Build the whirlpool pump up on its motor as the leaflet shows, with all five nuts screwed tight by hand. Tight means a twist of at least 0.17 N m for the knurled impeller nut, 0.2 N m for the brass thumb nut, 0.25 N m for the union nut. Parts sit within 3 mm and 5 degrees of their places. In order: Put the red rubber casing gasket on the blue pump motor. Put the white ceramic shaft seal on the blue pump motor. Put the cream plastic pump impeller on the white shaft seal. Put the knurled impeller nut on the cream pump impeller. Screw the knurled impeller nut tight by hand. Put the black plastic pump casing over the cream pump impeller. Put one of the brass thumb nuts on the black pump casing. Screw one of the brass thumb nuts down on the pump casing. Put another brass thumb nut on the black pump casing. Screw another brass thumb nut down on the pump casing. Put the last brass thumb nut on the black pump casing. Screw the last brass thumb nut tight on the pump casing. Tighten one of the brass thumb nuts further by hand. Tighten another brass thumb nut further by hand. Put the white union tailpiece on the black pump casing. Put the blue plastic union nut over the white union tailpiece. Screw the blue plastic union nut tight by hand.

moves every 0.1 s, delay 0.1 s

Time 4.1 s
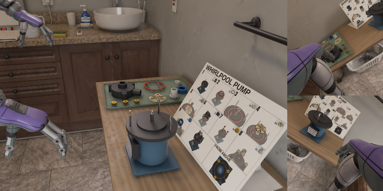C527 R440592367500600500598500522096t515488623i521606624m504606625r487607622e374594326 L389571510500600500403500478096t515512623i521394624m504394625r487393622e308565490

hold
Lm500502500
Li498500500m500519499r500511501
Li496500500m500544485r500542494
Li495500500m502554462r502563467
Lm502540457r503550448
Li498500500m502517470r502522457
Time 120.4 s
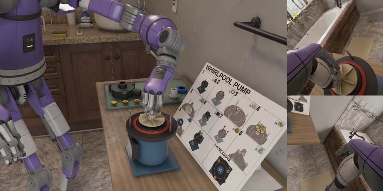C527 R420592371500600500585500447096t515488623i521606624m504606625r487607622e348587415 L508598424500600500537500593017t511469624i524436626m506439623r490457555e491545512

L499500501499455500500t501502500i500497500m500496500e501505522
L499500500500454500500t501502499m500498500
L500500500499459500500t504496501i500505500m500501502r500503511
L500500500499475500500t503496501m500501502
Lt502501500i500506499m500503501
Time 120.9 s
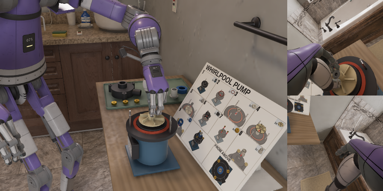C527 R419592371500600500585500447096t515488623i521606624m504606625r487607622e348586415 L508598425500600500462500593022t513471624i524433626m506435624r490458558e491547522

Lt501497499i500502499m500501500
L500501499500503500500t502485496i499506498m500505498r500499498
L500500500500511500500t502483495i499507498m500505497r500500497
L500500500500519500500t502486496m500504498
L500500499500522500500t501485495i499507498m500505498r500500497
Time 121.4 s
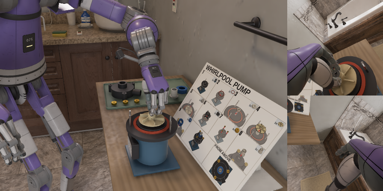C527 R420592371500600500585500447096t515488623i521606624m504606625r487607622e348586415 L508599425500600500460500592015t515468624i524438625m506438624r490459564e491548522

L500500499500523500500t500484495i498509497
L499500499500523500500t499482494i498510497m500506498r500500497
L499500499500524500500t497480493i498511497r500499497
L498500499500524500500t497478492i498512496
L497500499500524500500t497480493r500499497
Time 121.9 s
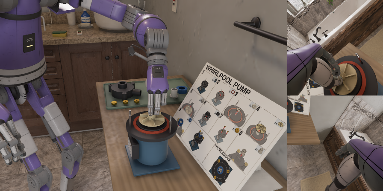C527 R420592371500600500585500447096t515488623i521606624m504606625r487607622e348586415 L509599425500600500499500600014t517468624i524437625m506441624r490459560e492546520

L497500500500524500500t497481493m500503498
L496500500500524501500t497482494i499513496m500501499r500499498
L496499500500524501500t496483494
L496499500500522500500m501500500r500499499
L495499500501514500500t495485495i498513496
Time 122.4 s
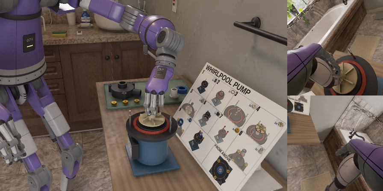C527 R420592371500600500585500447096t515488623i521606624m504606625r487607622e348586415 L509599425500600499538501592013t517466624i524435626m505442623r490458557e490546512

Lt499486495i498512496
Li498511496
Lt500487496m501500500
Lt500491497i499507498
Lt500498500i500502500m500500499
L497500501501495500500t500501500i500499500m500499500
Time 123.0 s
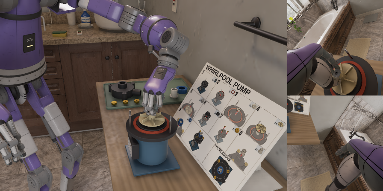C527 R420592371500600500585500447096t515488623i521606624m504606625r487607622e348586415 L509599425500600500549500587014t514467624i524436626m506441624r490457556e489545509

L497500501501478500500t500501500i500499500m500499500e506500522
L498501501500463500500t500501499i500497500m500498500
L499500501500456501500t501501499i500497500m500497500
L499501501500455501500t501502500i500497500m500496500e501508522
L500500500500454500500m500497500
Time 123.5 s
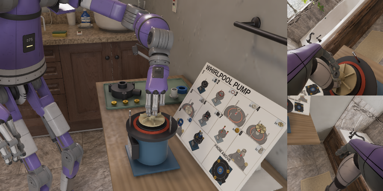C527 R420592371500600500585500447096t515488623i521606624m504606625r487607622e348586415 L508598425500600501501499600020t513471624i524433626m506437624r490457556e492545519

L500500500499457500500t502498501i500505500m501501502r501503510
L501498500499474499500t502495500m501502501
Lt501495500i500506500m500503501
Lt501496499i500502499m500501499
L500501500500503500500t501488496i499505498m500504498r500499499
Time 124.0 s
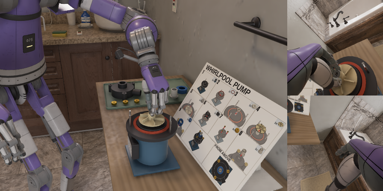C527 R420592371500600500585500447096t515488623i521606624m504606625r487607622e348587415 L508598425500600500455500589017t515470625i524437626m506438625r490460566e491549522

L500501500500510500500t502480493i498509496m500507496r500500497
L500500500500518500500t502479493m499508497
L500500499500522500500t502478492i498511497m499508497r500500497
L500500499500523500500t501477491i499512496m500509496r500500497
L500499499500523500500t499484494i499509497m500505498
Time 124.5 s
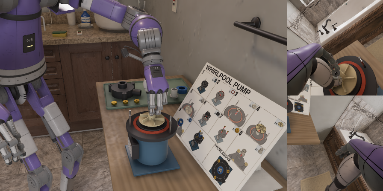C527 R420592371500600500585500447096t515488623i521606624m504606625r487607622e348587415 L508599425500600500478500598014t518468624i523437625m505440624r490460562e491547522

L499500499500524500500t497482494i499510497r500500497
L498500499500524500500t496481493i498512496m500505498
L498500499500524500500t496479492m501505498r500499497
L497500499500524501500i499513496
L496500500500524501500t497481493m500503499
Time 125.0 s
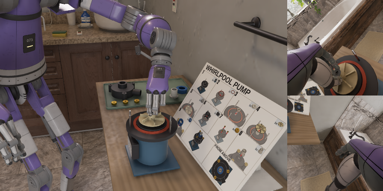C527 R420592371500600500585500447096t515488623i521606624m504606625r487607622e348587415 L509599425501600500518500598013t517467624i523436625m506442623r490459558e491547518

L495500500500524501500t496482493m500502499r499499499
L495499500500522500500
L495499500501515500500t494483494m501500500r500499499
L495499501501507500500t500484495i497515496m501501500r500499499
Lt500485495m501500500
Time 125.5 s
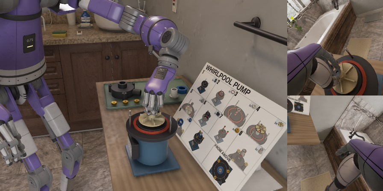C527 R420592371500600500585500447096t515488623i521606624m504606625r487607622e348587415 L509599425501600499548500587010t513465623i524435626m505444623r490458556e490546509

Lt501486495m501499500
L494500501t500491497i499508497
Lt500497499i500502499m500499500
L494500501501496501500t500501500i500499500
L495500501501481501500t500501500i500499500m500498500
L495500501501465501500t500501500i500498500m500497500e507501531
L497500502500456501500t501501500i500497500m500497500
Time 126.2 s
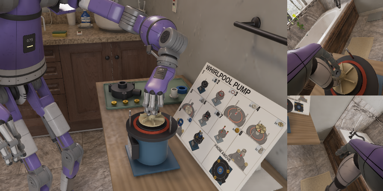C527 R420592371500600500585500447096t515488623i521606624m504606625r487607622e348587415 L509599424500600500539500592014t512468624i524434626m505443623r490457556e490546512

L498500501500455501500t502504500i500496500m500493501r500501502
L498500500500454500500t503505500i500499500m501492501r500501505
L499500500500457500500t503498501i500505500m501496502r500502510
L500500500499470500500i500507500m501498501
Lt501495500i500507499m500499500
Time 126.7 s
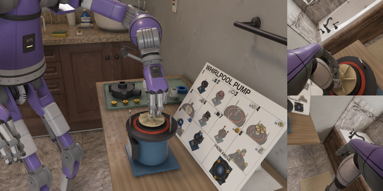C527 R419592371500600500585500447096t515488623i521606624m504606625r487607622e348587415 L508599425499600501465499594025t514472624i524432626m506433625r490459561e492547522

Lt500494499m500504499
L500500500500502499500t501482494i499509497m500510497r500500498
L500500500500509499500t503472488i498513495m499514494r500500497
L500500499500517500500t503472488i497514495
L501499499500522500500t502474490m500510496r500500497
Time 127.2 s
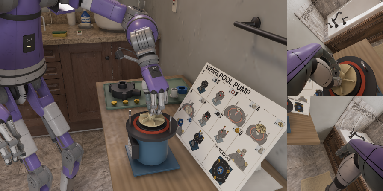C527 R420592371500600500585500447096t515488623i521606624m504606625r487607622e348587415 L508599425500600500459500591014t515467624i524438625m506439624r490459564e491547522

L501499499500524500500t501476490m500509497r500500497
L500499499499524500500t499477491m501507497
L499499499499524500500t497478492i499513496m500505498r500499497
L498499499500524500500t495480493i499513496
L498499499500524500500t492482493i499512496m501503499r500499497
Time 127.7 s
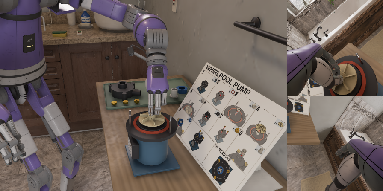C527 R420592371500600500585500447096t515488623i521606624m504606625r487607622e348587415 L509599425500600500497500600013t521467624i523437626m505441623r490459560e492546521

L498499499500524501500t491483494i499511497m501502499
L497500499500525501500t491485495m501500500r500499498
L496500500500524500500t495486495i499513496
L495500500500523500500t495487496i498513496m501498501r500499499
L496499500501515500500t501489497i498511497m501500500
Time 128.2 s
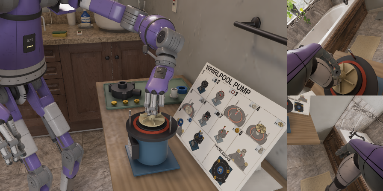C527 R420592371500600500585500447096t515488623i521606624m504606625r487607622e348587415 L509599425500600499538501593012t512466624i524436626m506441624r490458556e491546513

Lt502489497i498510497
Li499508497
Lt501489496m500500499
Lt501492498i499506498
Lt500497500i499502500m500501500
L498500501500497500500t500501500i500500501m500500501
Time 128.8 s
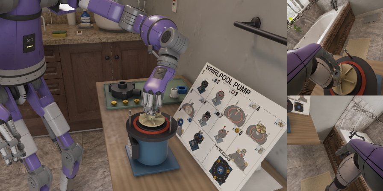C527 R420592371500600500585500447096t515488623i521606624m504606625r487607622e348587415 L509599425500600500549500587015t513468624i524437626m506439624r490457556e490545509

L498500501501482500500t500501500i500499500m500499500e505499518
L499501501501465500500t500501500i500498500m500498500
L499501501500457501500t501501500i500497500m500497500
L499501501499454501500t501504500i500495500m500495500r500501502e502506525
L500500500500454500500t502504499i500497499r500501505
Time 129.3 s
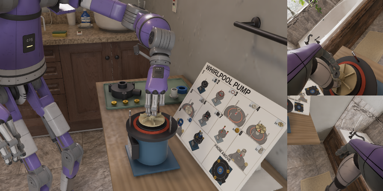C527 R420592371500600500585500447096t515488623i521606624m504606625r487607622e348587415 L508599425500600500505500600021t512471625i524434626m506436625r490457556e492545518

L500500500500455500500t502496500i500505499m500501501r500503510
L500499500499470499500t502494500r500502508
L500500500m500504500
L501500500t501499500i499500500m500501500
L501500500500502500500t501491497i499503499m500503498r500500499
